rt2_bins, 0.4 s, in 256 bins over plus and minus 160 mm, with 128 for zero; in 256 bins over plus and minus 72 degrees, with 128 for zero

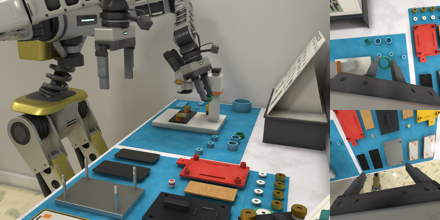R 380 -300 1037, 0 0 -100, 0 -100 0, 110. L 504 95 913, 42 -4 -91, -29 -95 -10, 33. Base. Camera 774 -1021 1211, -34 89 -30, 93 36 1

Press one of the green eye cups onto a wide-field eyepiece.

0 128 128 128 128 128 128 0 85 164 182 138 136 66 193 128 128 128
